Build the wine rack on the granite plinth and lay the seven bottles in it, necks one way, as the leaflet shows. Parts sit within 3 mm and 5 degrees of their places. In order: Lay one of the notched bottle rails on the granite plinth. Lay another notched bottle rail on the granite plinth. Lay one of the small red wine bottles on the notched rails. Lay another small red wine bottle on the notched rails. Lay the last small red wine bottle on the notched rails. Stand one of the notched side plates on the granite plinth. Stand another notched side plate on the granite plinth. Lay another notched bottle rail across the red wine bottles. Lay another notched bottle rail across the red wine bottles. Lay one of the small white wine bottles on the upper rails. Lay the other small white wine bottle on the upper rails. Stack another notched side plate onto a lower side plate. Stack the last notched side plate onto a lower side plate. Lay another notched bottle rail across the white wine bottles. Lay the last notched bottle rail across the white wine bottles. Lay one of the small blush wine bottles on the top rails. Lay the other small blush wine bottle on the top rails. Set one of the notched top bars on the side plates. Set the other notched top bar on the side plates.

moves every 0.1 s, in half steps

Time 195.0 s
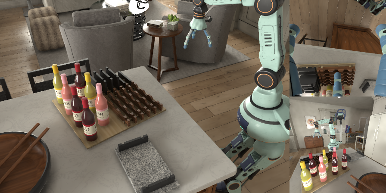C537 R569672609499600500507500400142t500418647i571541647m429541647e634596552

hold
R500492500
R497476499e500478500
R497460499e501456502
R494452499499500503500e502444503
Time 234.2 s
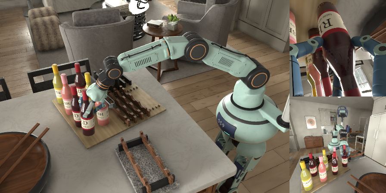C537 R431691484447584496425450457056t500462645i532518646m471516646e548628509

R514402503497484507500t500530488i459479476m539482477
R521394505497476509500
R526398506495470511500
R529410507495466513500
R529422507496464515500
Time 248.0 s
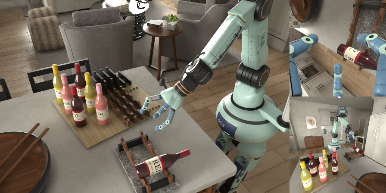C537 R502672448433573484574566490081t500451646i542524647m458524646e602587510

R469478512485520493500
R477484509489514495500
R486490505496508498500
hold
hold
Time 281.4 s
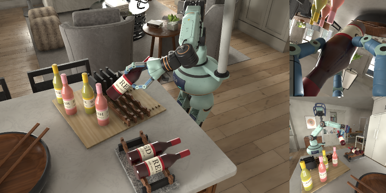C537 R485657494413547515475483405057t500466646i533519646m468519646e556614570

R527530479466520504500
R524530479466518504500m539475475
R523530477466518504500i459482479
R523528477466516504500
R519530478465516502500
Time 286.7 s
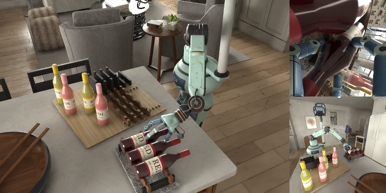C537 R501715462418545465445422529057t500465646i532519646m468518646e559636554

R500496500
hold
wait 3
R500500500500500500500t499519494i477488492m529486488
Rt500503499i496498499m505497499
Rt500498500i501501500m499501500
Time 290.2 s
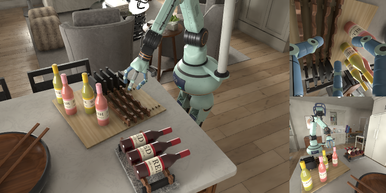C537 R478690531459589479415454474061t500461647i533519646m466519647e548591606

R454496599507494493500
R453500598509492492500
R454502595509490492500
R453506593509490492500
R451508594510490490500
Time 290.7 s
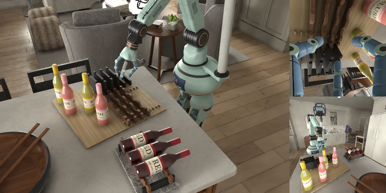C537 R466690557467593482414463464061t500461647i533519646m466519647e545589616

R448512594512488489500
R447514592511486488500
R447518592513484486500
R448520590513484486500
R450522583511484488500
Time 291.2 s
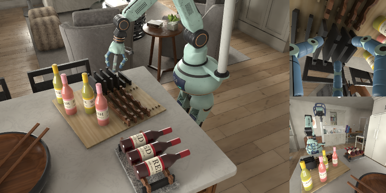C537 R453694580479597487416475451061t500461647i533519646m466519647e534592621

R455520575509486489500
R465518558506490491500
R476514539505494494500
R489508520503496498500
R496504505
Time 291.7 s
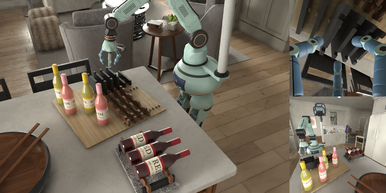C537 R443699596489599492420486442061t500461647i533519646m466519647e525597623

R500500500
hold
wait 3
R499500498
hold
hold
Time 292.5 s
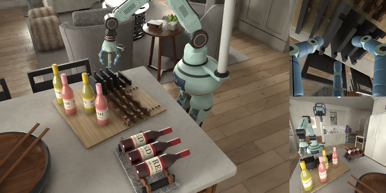C537 R443699596488599492420486441061t500461647i533519646m466519647e525597623

hold
R503508501t500512500i490494500m510494500
R503514501
R503516501t500512500i490494500m511494500
R503516501501502497500t500504498i495497498m506497498
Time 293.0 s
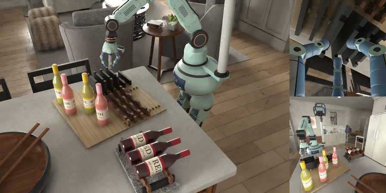C537 R444702596489599492420486441038t500474647i523513647m476514647e525597623

R503518501t500514494i483490492m518490492
R503518501t500505499i494497498m506496498
R503516501t500511496i487492494m513492494
R501516502t500493503i507504504m494503504
R501516502t500494503i507504504m493504504
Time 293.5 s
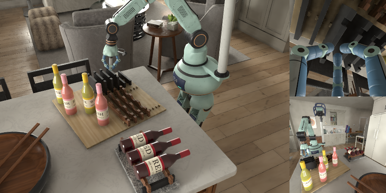C537 R444706596490599492420487442018t500481644i514508643m486508643e523599622

R500516500
R500516500m495503502
R500516500
R500518500
R500518500
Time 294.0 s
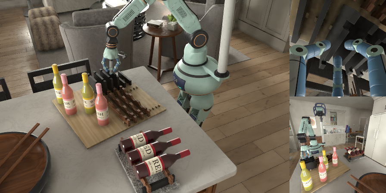C537 R444711596489599492420487442031t500476647i520511646m479512647e521600622

R500522500
R500524500
R500516500
hold
hold
R500500500t500506500i495498500m505497500
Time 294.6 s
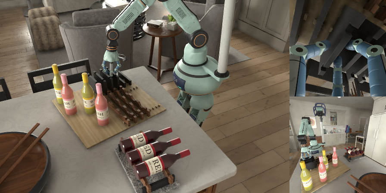C537 R444715596489599492420487442031t500476647i520511646m479512647e519602621

Ri496498500m504498500
Rt500509497i489494496m512493495
Rt500504500i497498500m504498500
Rt500500501i497498501m503498501
Rt500498501m501499502
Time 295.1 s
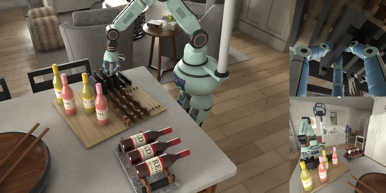C537 R444715596489599492420487442017t500482647i514509646m487509647e519602621

Ri497498501m503497501
Rt500510495i490494494m510493494
Rt500522489i477486483m523486483
Rt500531481i470482472m531482471
R500496500t500528483i476483477m525483476
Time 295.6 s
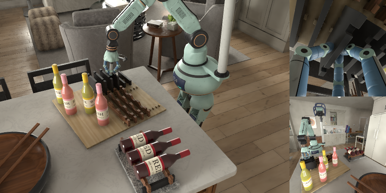C537 R445715597490599492420487442005t500484646i505506643m495506643e519602621

R500478500i477483479m524483478
R500458500
R506440498500496500500i476483478m524482477
R516432499501492502500t500527483
R537432497503482501500m524483478
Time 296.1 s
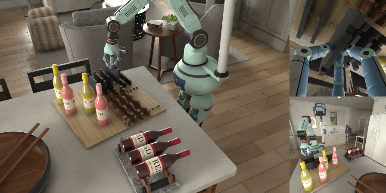C537 R447701596489599492422487438005t500484646i505506642m495506643e525597623

R554436494504472499500
R559448494504470499500
R554464497506472498500i477483479
R541478496504478499500
R528486498504486499500
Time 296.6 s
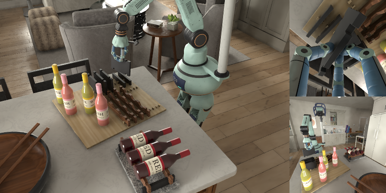C537 R460691595490599494439489421005t500484646i505506643m495506643e539589625

R514492500502492499500
hold
hold
hold
B500501500
B500504500
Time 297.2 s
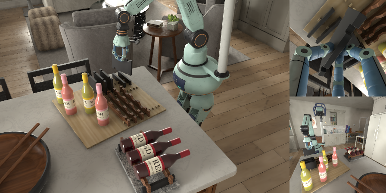C537 R462690595491599494441490420005t500484646i505506643m495506643e541589625

B500508500
B500512500
B500517500
B500521500
B500524500
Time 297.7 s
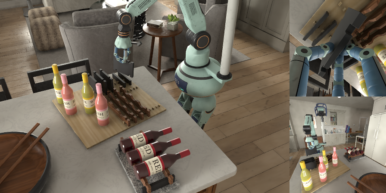C537 R464690590491599494441490420005t500484646i505506643m495506643e544589618

B500527500
B501530500
B501532500
B500535500
B500536500
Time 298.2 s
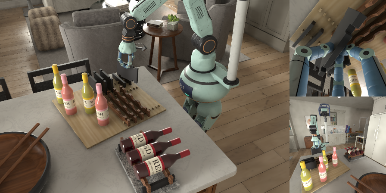C537 R471690573491599494441490420005t500484646i505506643m495506643e551589603

B500537500
B500538500
B500538500
B501538500
B501537500
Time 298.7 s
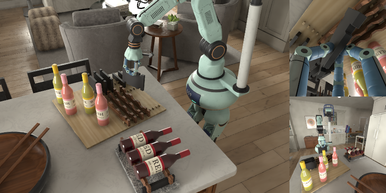C537 R480690555491599494441490420005t500484646i505506643m495506643e559589585

B500535500
B500533500
B500531500
B500528500
B500525500
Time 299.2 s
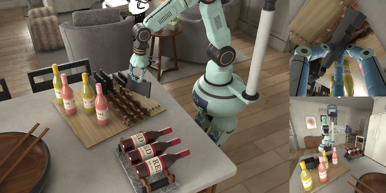C537 R488690538491599494441490420005t500484646i505506643m495506643e567589569

B501522500
B501519500
B500515500
B500510500
B500506500
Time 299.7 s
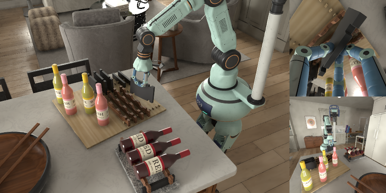C537 R492690530491599494441490420005t500484646i505506643m495506643e571589560

hold
hold
R505492479502492499500
R510486454503484501500
R513480430504476499500
